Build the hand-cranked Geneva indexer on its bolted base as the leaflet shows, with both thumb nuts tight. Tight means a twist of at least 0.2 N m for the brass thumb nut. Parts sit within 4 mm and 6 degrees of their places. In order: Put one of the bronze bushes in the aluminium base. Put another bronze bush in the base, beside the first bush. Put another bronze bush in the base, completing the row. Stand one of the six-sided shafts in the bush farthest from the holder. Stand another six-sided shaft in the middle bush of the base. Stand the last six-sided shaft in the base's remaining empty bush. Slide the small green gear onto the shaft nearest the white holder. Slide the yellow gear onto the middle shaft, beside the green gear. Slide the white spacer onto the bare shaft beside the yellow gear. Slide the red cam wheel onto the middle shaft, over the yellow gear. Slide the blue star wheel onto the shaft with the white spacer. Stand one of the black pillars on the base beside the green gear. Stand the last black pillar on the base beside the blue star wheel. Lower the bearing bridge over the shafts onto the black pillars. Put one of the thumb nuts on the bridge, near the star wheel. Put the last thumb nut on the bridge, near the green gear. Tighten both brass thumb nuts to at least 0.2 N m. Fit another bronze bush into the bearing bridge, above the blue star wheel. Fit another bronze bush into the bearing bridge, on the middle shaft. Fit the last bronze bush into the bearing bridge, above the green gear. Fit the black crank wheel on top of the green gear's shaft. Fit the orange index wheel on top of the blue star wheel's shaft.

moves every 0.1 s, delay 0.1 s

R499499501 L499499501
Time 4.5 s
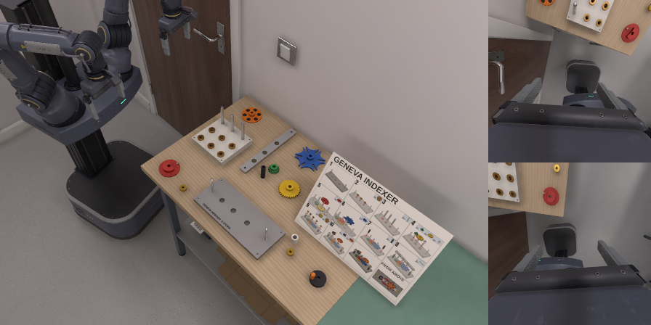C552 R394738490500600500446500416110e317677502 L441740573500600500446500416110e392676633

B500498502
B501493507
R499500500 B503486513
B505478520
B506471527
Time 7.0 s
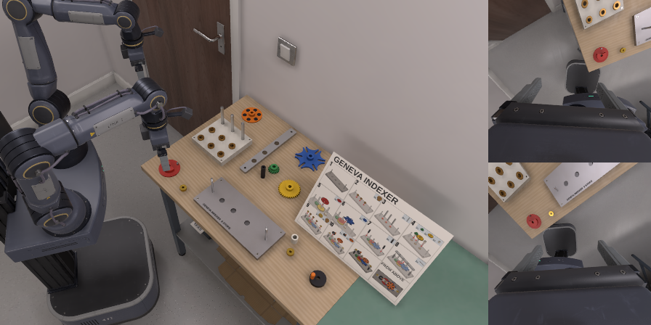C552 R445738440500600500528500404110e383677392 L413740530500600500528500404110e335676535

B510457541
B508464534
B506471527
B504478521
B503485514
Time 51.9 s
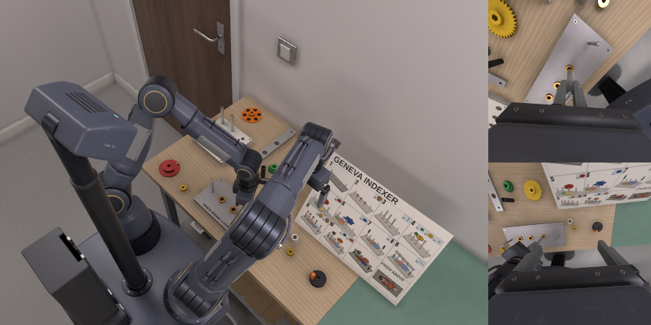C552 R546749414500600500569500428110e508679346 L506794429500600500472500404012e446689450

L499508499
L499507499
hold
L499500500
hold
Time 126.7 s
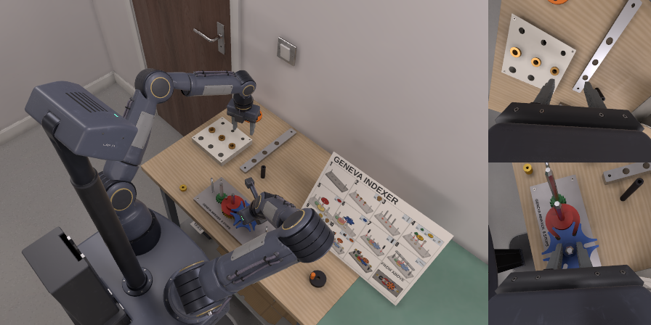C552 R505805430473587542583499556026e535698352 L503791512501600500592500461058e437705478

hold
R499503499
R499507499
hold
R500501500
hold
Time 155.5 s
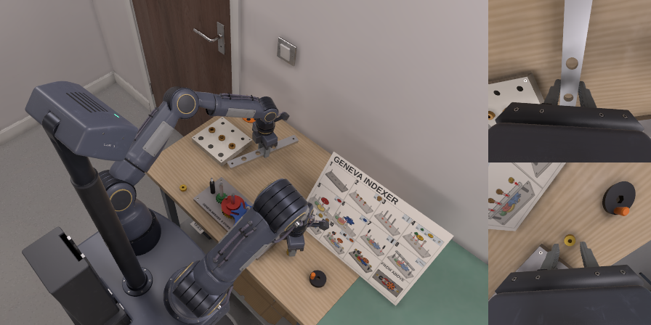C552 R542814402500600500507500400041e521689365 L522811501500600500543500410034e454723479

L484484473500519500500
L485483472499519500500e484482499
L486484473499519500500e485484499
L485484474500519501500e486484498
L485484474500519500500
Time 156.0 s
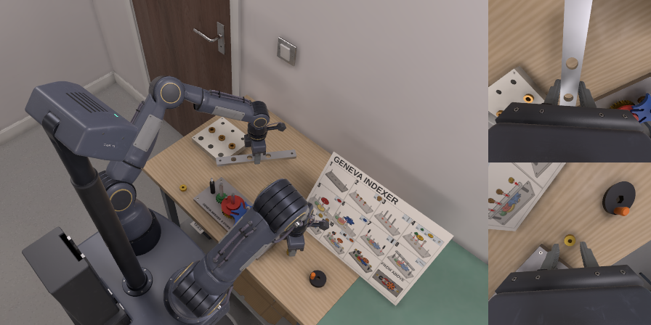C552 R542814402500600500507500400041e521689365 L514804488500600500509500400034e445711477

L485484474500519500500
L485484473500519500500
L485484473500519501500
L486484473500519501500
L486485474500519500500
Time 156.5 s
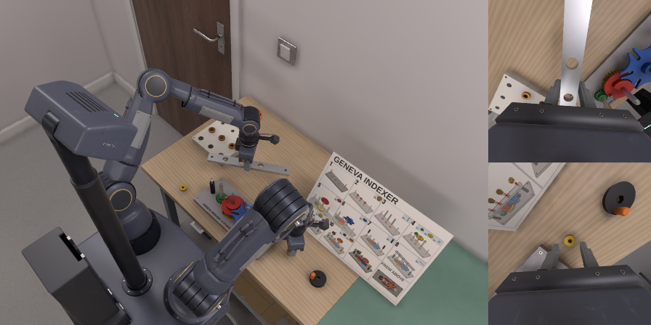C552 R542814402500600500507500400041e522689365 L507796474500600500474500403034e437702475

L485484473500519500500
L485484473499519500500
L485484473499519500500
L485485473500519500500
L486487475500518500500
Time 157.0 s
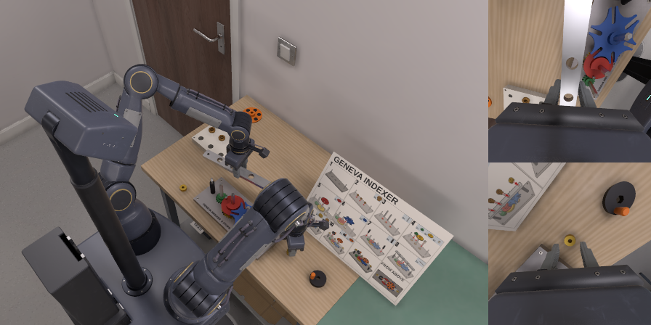C552 R542814402500600500507500400041e522689365 L499789461500600500443500418034e430695472

L487490477500517500500
L492499486500511500500
L497507493
R500500500 L499508499
hold
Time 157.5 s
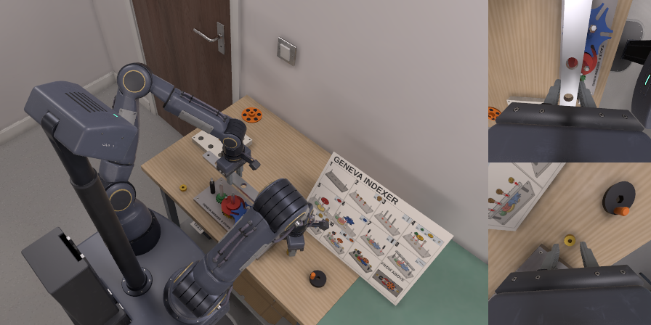C552 R542814402500600500507500400041e522689365 L495788453500600500428500431034e428692470

hold
hold
hold
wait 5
L502499488
L504499476499500500500
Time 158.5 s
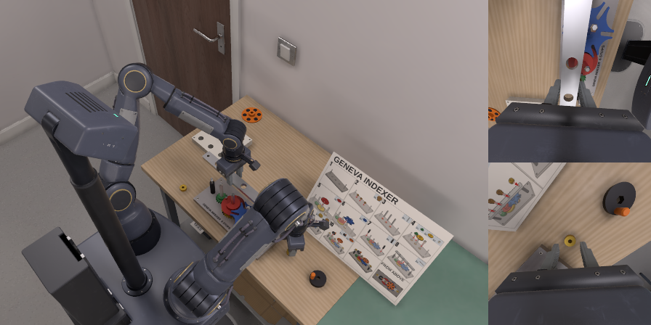C552 R542814402500600500507500400041e522689365 L495789453500600500428500431034e428693470

L505500469
L505500470499499500500
L505502475e514504497
L504504479499500500500
L501509488
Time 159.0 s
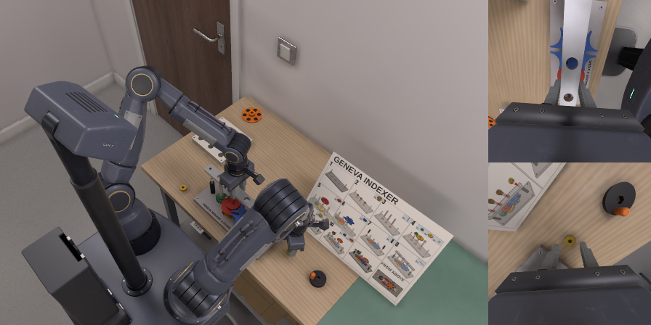C552 R542814402500600500507500400041e522689366 L498790439500600499429499430034e434693467

L500511495
L499512499
L499511500
L498509500
L499506500
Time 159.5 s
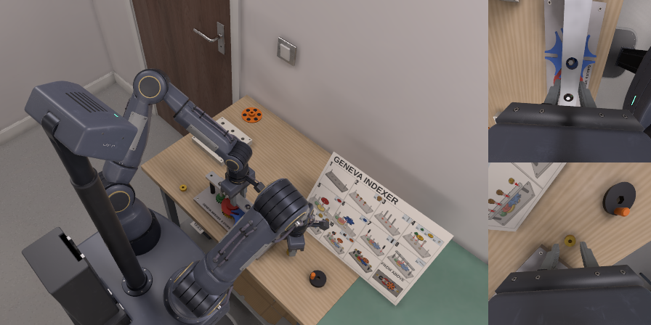C552 R542814402500600500507500400041e522689365 L498796437500600499428499430034e439695467

L499505500
L499504499
hold
hold
hold
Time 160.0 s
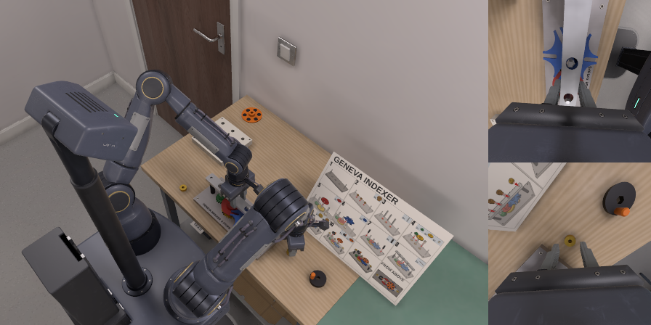C552 R542814402500600500507500400041e522689365 L498799437500600499428499430034e440697467

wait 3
L499504500
L499509500
L499511500
L500509499
L499506499
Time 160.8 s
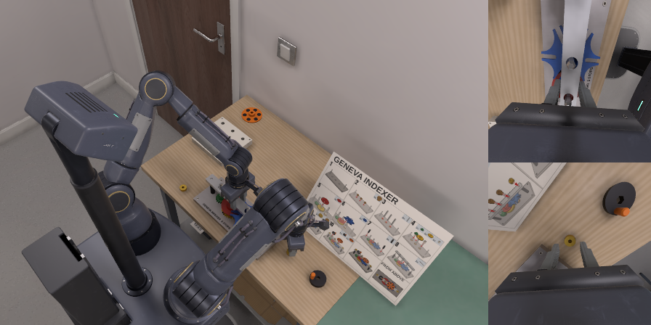C552 R542814402500600500507500400041e522689365 L498802437499600499428499430034e442698468

hold
L499499500
hold
L499500500500500500510
L499500499500500500508
L499499500
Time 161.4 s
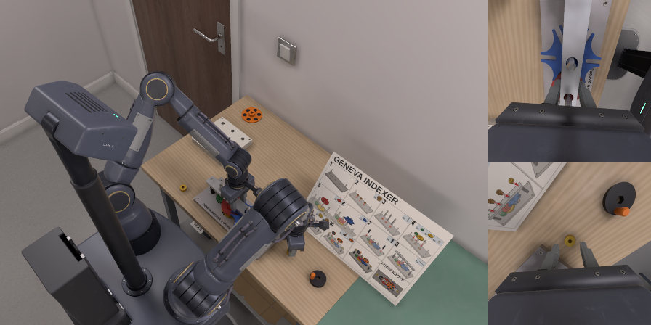C552 R542814402500600500507500400041e522689365 L498803437500600498428499430034e442698468

hold
hold
L499499499
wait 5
R499510499 L499488500
R500520499 L498476501500499500500
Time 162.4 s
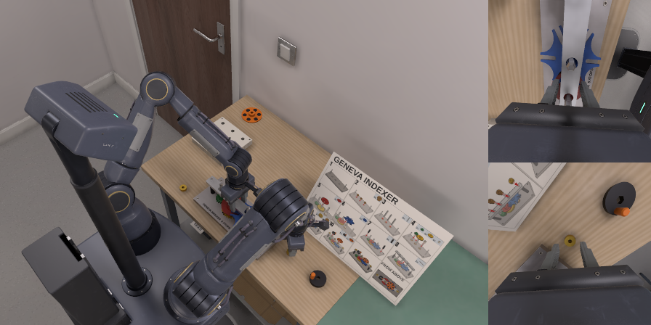C552 R542814402500600500507500400041e522689365 L498803437500600498428499430042e442698468

R500521499 L491467505500497500500
R500516499501500499460 L481465510500495500500
R499509499 L466476518501491500500
L456491524501488501500
R499500500500500500500 L451499527500486501500
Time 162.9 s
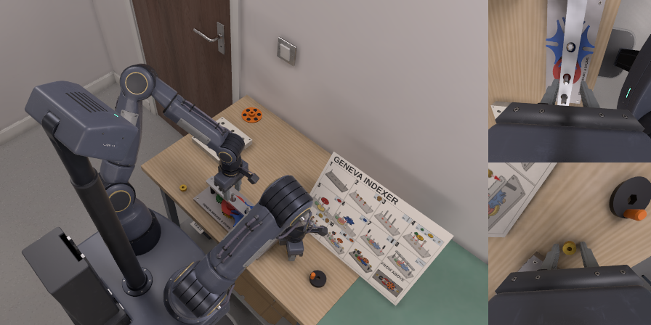C552 R542823402500600500507500400041e525693371 L491789441500600499433499425042e428690466

L449500528500486500500
L449499528500486500500
L451500527501486501500
L451501527501485501500
L452506526501485501500
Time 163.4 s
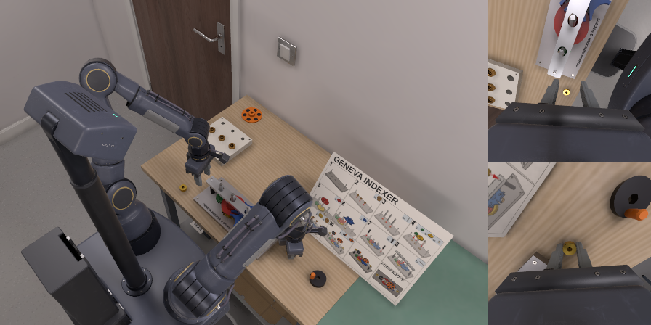C552 R542823402500600500507500400026e526694371 L466789456500600499454499411042e404683461

L458518522500488500500
R500500500 L467532518500491500500
L479543511e510514527
L490547504501498501500
L497538500
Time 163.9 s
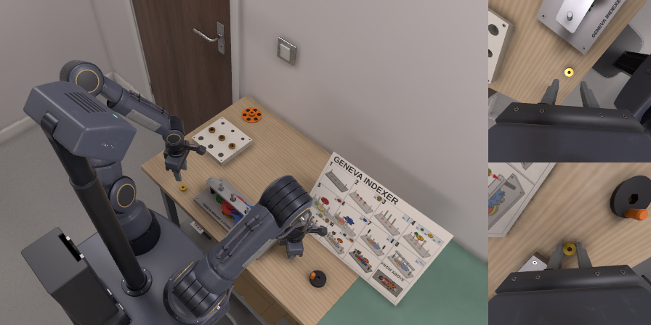C552 R542823402500600500507500400025e526694371 L447802467500600499472499404042e397683461

L500525499
L500512499
L500503499500500499500
hold
L499499499500500500500
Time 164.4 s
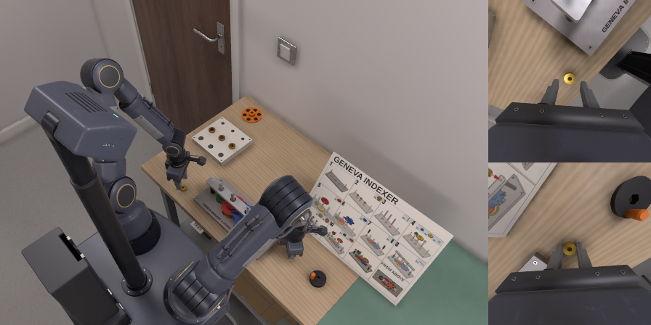C552 R542823402500600500507500400025e526694371 L446814467500600500473500404042e405689470

hold
hold
R499484499
R499468499
R499453499
R499448499
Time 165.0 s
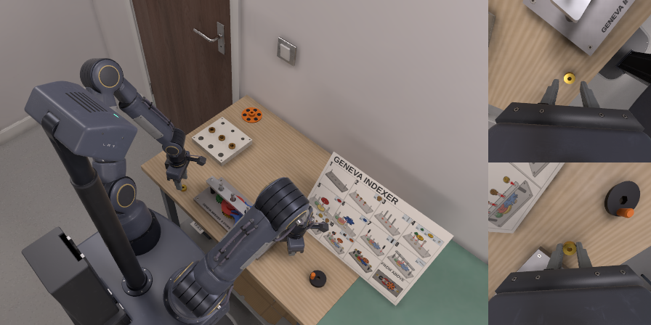C552 R542814402501600500507500400025e523690367 L446814467500600500473500404042e405689470

R500443499
R499444500 L500500500
R494447502
R487452506
R472469514
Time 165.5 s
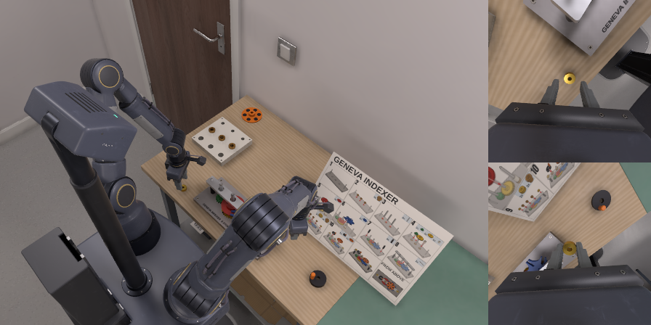C552 R540786403501600501507501400025e510680350 L446814467500600500473500404042e405689470

R458488520
R455500521
R462504518
R476508511
R490511504501500500500
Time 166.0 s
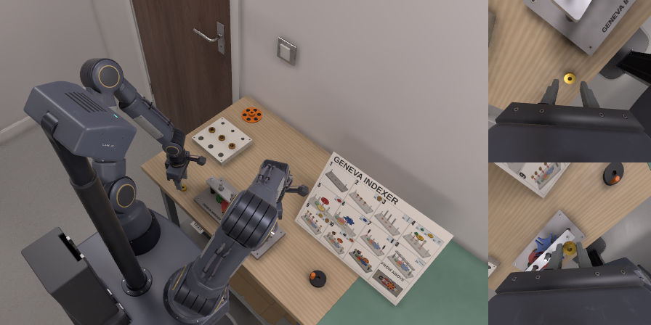C552 R522782412501600500507500400025e505677350 L446814467500600500473500404042e405689470

R499508499
hold
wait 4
R500500499
hold
hold
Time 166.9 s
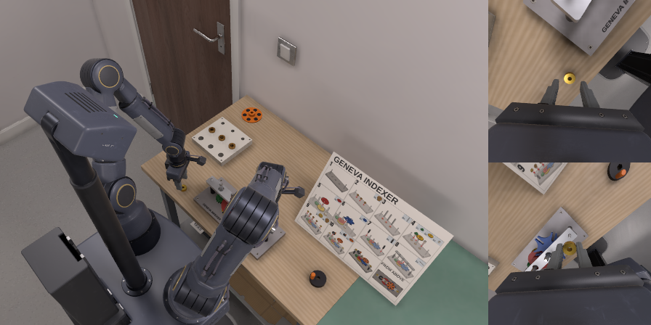C552 R521785413501600501507501400025e505678352 L446814467500600500473500404042e405689470

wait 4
R500509499
R499519499e510505512
R499520499e510506513
R500514499
R500511499500500500500
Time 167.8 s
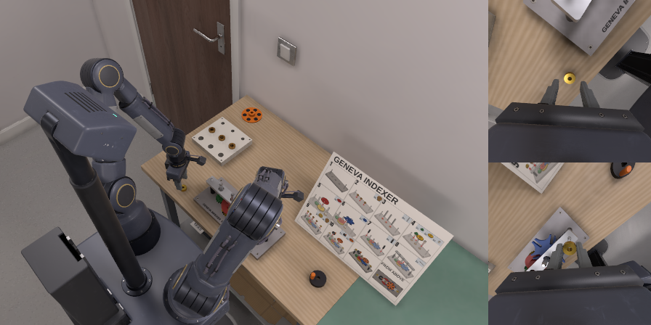C552 R521791413501600500507500400025e508679356 L446814467500600500473500404042e405689470

R499510499
R499509500
R500507499
R500506499
R500506499
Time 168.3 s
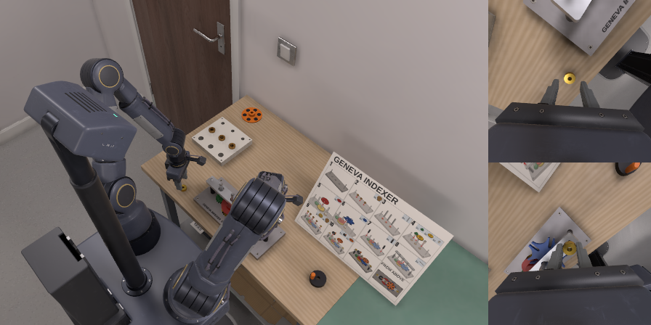C552 R521796413500600500507500400025e510680360 L446814467500600500473500404042e405689470

R499505499
R499504499
R499503499
R499501499
hold
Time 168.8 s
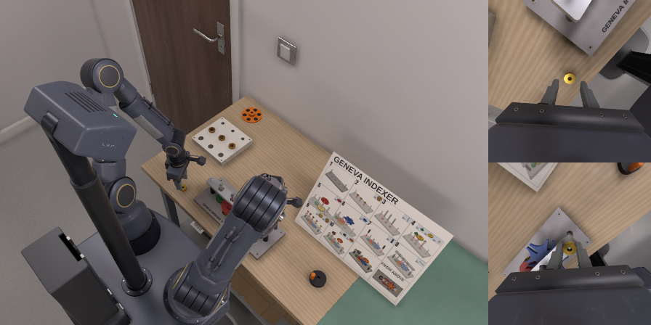C552 R521799413501600500507500400026e510681362 L446814467500600500473500404042e405689470

hold
L500510499
L501520499
L501521499
L500516499501500499460
L500509499501500499460
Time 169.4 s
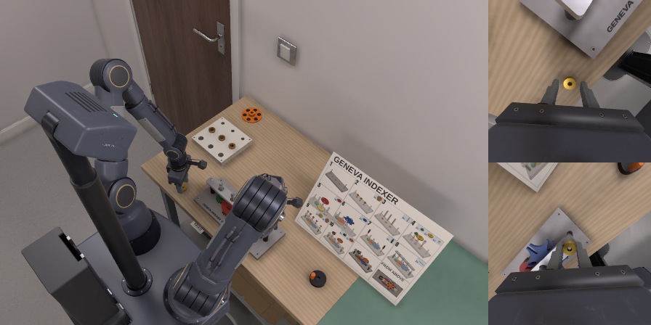C552 R521799413501600500507500400025e510681362 L447820467499600500472499404042e410693474

L500503499500500500460
hold
L499500499500500500472
hold
hold
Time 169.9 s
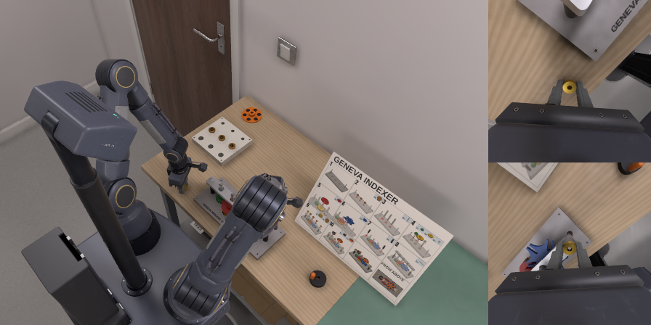C552 R521799413501600500507500400025e510681362 L447823467500600500473500404026e413694475

hold
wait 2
L503486498
L508471497
L518460496
L527458495
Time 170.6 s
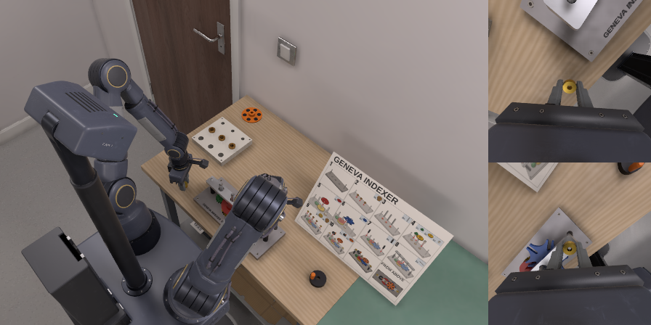C552 R521799413501600500507500400025e510681362 L449815467500600500473500404026e409691472

L533456493
L534455492
L534455493
L532457494
L530461494
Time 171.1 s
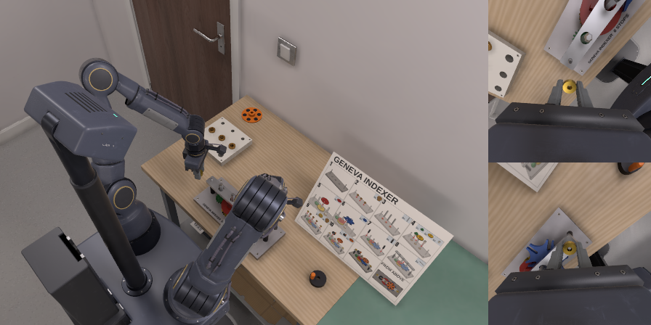C552 R521799413501600500507500400025e510681362 L466792463500600500473500404026e405684463

L525470494
L515487496
L505504499
L500508500
hold
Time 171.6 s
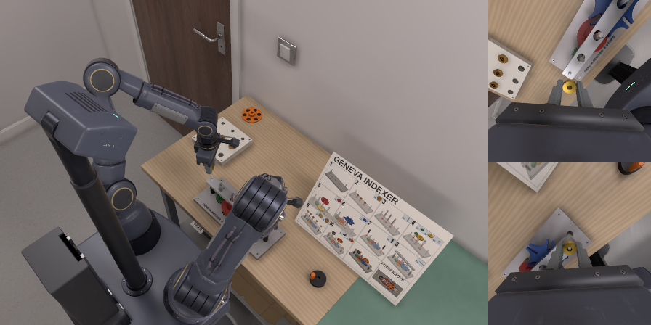C552 R521799413501600500507500400025e510681362 L475784462500600500473500404026e408684462

hold
hold
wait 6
L499510499e504505507
L499520498e509508511
L499520498
